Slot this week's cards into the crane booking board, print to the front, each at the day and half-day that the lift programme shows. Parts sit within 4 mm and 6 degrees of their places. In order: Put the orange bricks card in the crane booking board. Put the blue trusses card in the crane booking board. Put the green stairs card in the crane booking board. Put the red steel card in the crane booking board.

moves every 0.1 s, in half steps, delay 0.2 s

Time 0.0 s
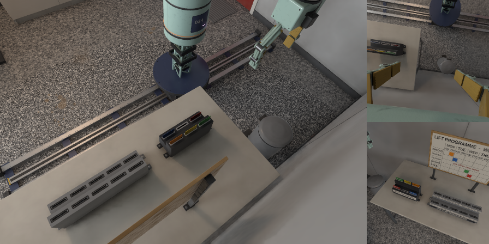C563 R592651397500600500580500560176e555498486

hold
B500496500
B500487500
B500475500
B499462499
B499452499
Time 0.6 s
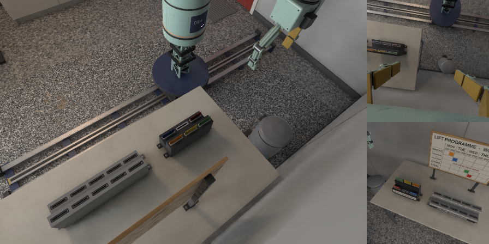C563 R589651395500600500580501560176e553498485

B500446499
B500442499
B499441499
B499443499
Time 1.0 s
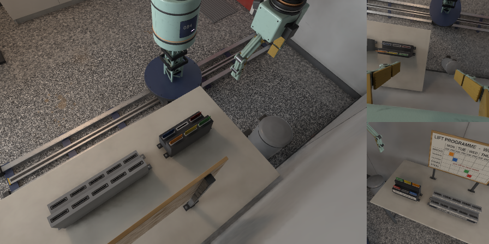C563 R572651382500600500580500560176e537498473

B500449499
B500457499
B500467499
B500479500
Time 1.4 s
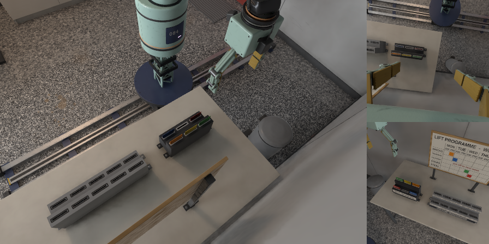C563 R552651368500600500580500560176e517498459

hold
hold
hold
hold
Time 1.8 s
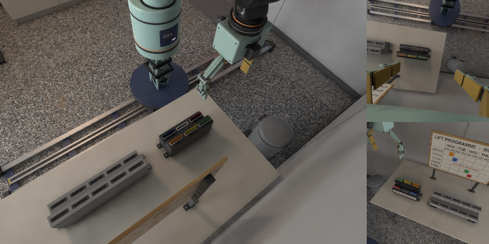C563 R545651363501600500580499560176e509498452

hold
hold
R495504496500484500460
R491508493500468500460
R483514487500462500460
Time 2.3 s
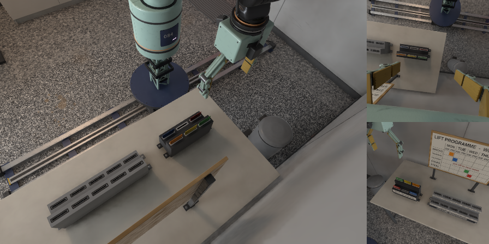C563 R546651364500600500580500560176e509498453

R475518483500464500460
R467526477500464500460
R459532471500464500460
R455536467500464500460
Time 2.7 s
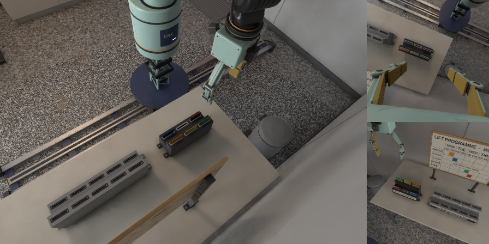C563 R543653362500600500565500576142e508499450

R453536466497464500460
R453536466497462500460
R453536466499462502460
R453538466499464502460
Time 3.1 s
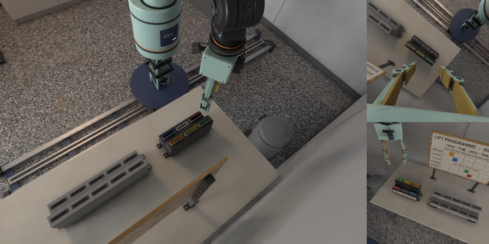C563 R533661354501600501538499593077e505503442

R455538467497464500465
R455538467497464500500
R453540469498464503500
R455542467496462502500
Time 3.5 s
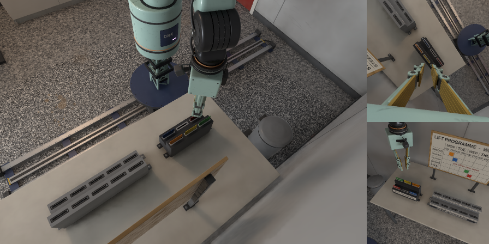C563 R523669347501600501510499599019e501508433

R456542468497462500500
R459546471497464500500
R467552474499464502500
R475554483499464502500
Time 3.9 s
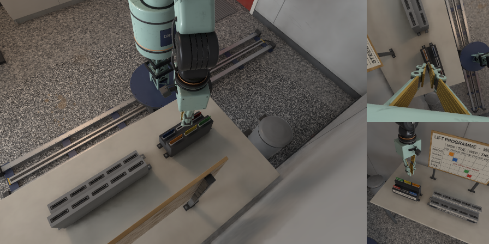C563 R513678340501600501481499598013e497514425

R483552487496464502500
R489548494496462502500
R496542499497466500500
R500536500497480500500
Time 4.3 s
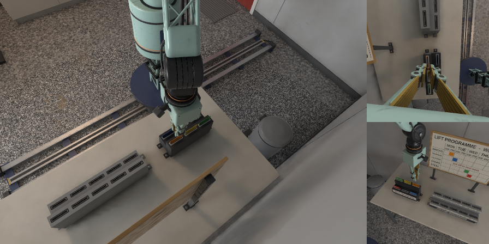C563 R507689336500600501455499589013e495521416

R500526500
R500516500
R500512500500500500500
R500506500
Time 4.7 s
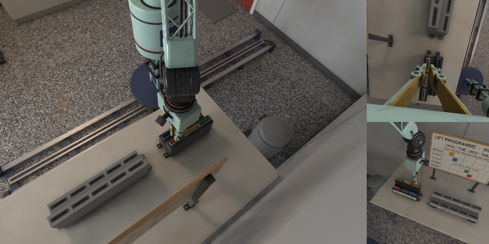C563 R507697335500600500441500581013e496524413

hold
hold
hold
R500512500
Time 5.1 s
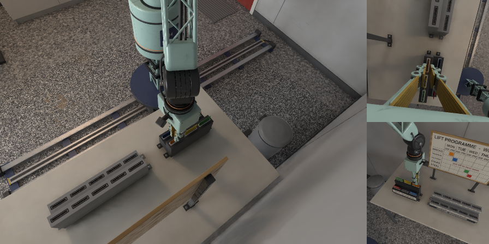C563 R507699335500600500441500580013e496525412

R500526500
R500534500
R500532500
R500524500
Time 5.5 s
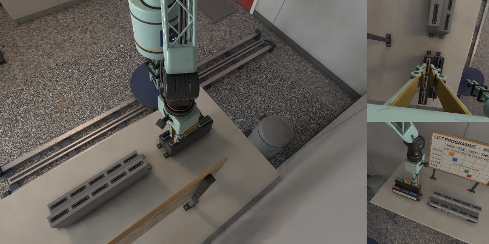C563 R507702335500600500441500581013e496527410

R500518500
hold
hold
R500500500
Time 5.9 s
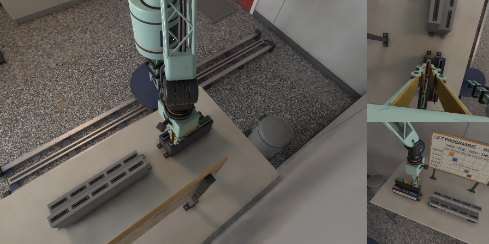C563 R507707335500600501441500581013e496530407

R500500500500500500487
hold
hold
hold
hold
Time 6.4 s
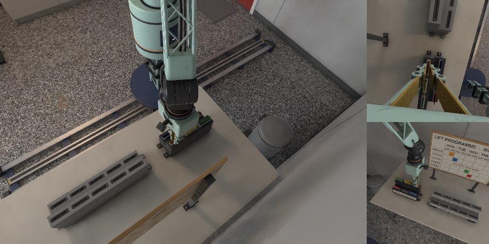C563 R507707335500600500441500581004e496530407

hold
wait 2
R500486500
R500472500
R502452501
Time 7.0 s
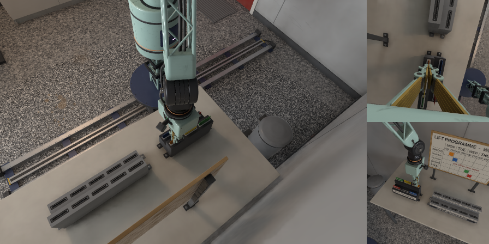C563 R507707335500600500441500581000e496530407

R500442500
R500434500
R498436499
R486446495
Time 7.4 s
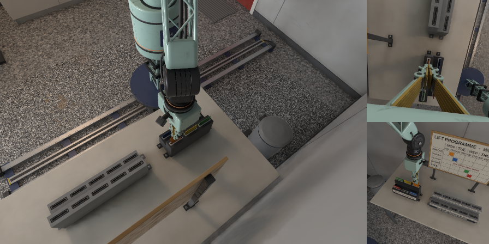C563 R507696335500600500441500581000e496524412

R470458490
R442478477
R418494469
R404508464
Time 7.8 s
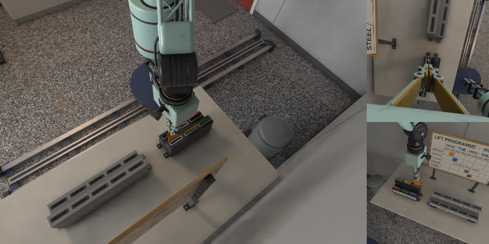C563 R504686334500600500441500580000e493519418

R403514465
R401520464
R403526465
R409532467
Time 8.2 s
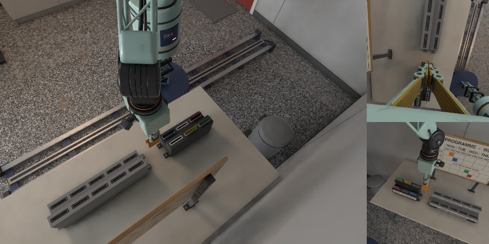C563 R482687326501600501441500580000e482522413

R419538470
R440544476
R461544485
R482536494
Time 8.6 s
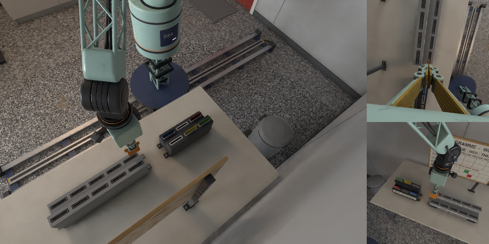C563 R465693320502600502441500581000e471529407

R496526499
R500512500
R502504501
hold
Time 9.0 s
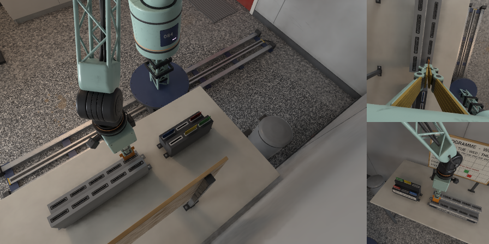C563 R460701318500600501441500581000e468534402

hold
hold
hold
R498504499
R500510497
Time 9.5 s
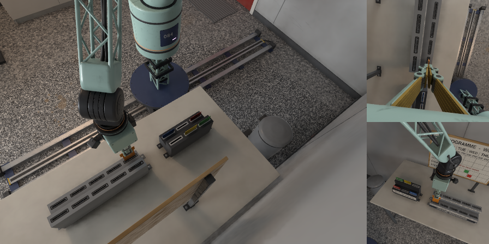C563 R460701318500600500441500581000e468534402

R501516498
R500522500
R500528500
R500534500
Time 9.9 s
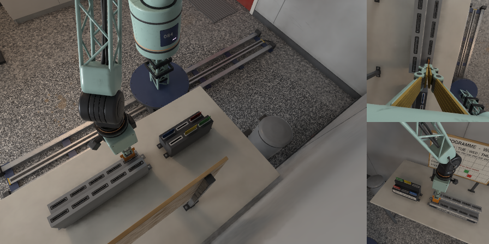C563 R460703318500600501441500581000e468536401

R500540500
R500544500497500500500
R500542500
R500534500
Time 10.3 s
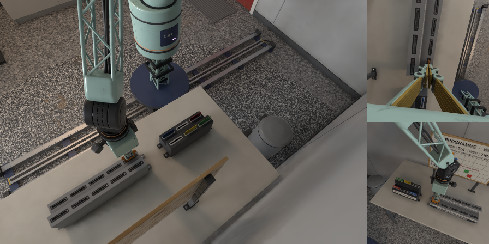C563 R460711318500600501441499581000e468540398

R500522500
R500514500
R502506501
R500502500
